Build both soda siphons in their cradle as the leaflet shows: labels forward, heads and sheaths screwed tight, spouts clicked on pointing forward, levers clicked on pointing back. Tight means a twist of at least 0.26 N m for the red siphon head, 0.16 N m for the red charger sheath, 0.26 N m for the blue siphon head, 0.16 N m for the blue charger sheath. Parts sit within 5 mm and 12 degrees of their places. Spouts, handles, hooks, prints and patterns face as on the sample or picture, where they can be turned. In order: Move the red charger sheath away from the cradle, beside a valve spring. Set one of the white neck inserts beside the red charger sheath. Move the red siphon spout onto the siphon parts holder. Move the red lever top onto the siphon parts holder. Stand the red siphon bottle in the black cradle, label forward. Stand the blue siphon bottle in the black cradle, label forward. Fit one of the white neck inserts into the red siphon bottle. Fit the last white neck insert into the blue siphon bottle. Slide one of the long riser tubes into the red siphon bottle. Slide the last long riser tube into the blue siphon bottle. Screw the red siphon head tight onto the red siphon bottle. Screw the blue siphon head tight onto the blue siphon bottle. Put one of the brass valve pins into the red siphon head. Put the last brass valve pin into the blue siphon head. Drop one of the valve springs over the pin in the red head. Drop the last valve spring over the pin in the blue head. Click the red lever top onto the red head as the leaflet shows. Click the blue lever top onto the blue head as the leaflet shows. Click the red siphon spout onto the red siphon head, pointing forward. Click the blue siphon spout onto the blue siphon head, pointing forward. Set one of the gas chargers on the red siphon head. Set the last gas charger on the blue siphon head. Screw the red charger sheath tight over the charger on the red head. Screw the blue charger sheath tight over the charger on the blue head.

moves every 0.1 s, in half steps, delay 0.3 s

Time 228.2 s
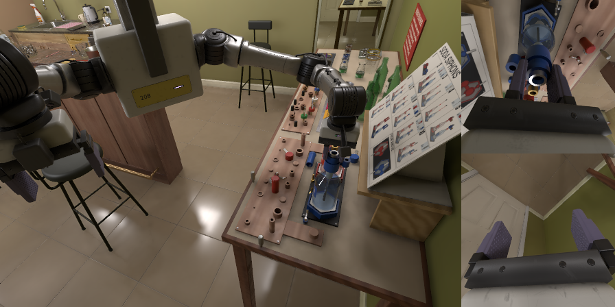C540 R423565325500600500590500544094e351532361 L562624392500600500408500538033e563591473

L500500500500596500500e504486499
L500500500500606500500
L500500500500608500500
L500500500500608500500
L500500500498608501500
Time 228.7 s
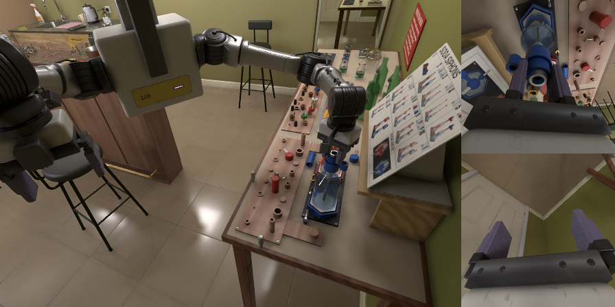C540 R423565325500600500590500544094e351532361 L561624392500600500440499580033e563589473

L500502500498610501500
L499502498500608500500e503488501
L499502498500608500500
L499502498499608503500
L499502498499610503500
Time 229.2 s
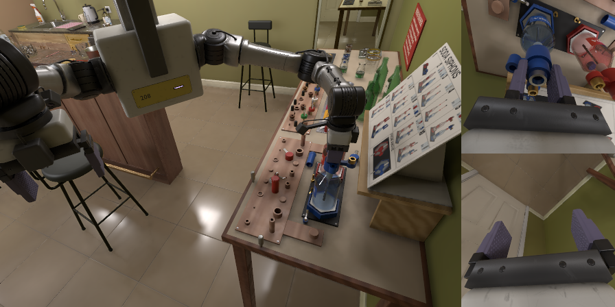C540 R423565325500600500590500544094e351532361 L561624392500600501547499588033e564587473

L499502498499610503500
L499502498499608503500
L497502499499608503500e502490499
L497502499499610503500
L498502501499608503500
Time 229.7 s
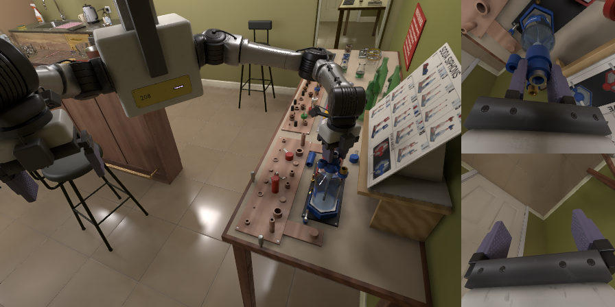C540 R423565325500600500590500544094e351532361 L562624392500600501599500516033e564586473

L498502501499608503500
L497502499501608502500
L497502499501608502500
L498502501501610502500e502490499
L498504501501610502500
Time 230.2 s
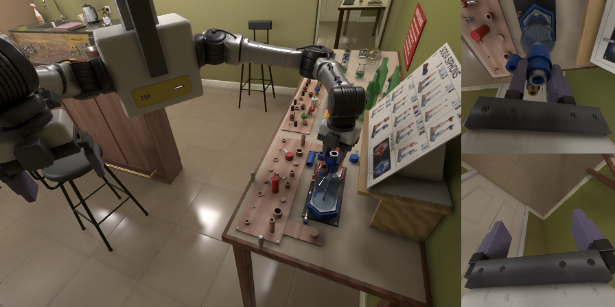C540 R423565325500600500590500544094e351532361 L562624392500600500557500418033e565584473

L498504501501608502500
L498504501501608502500
L498504501501608502500
L498504501501608502500e501494502
L498504501500606500500
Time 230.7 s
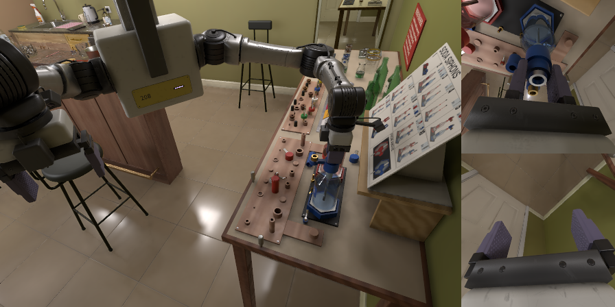C540 R423565325500600500590500544094e351532361 L562624392500600500460500409033e565583474

L498504501500586500500
L500504500500562500510
L500504500500534500500
hold
hold
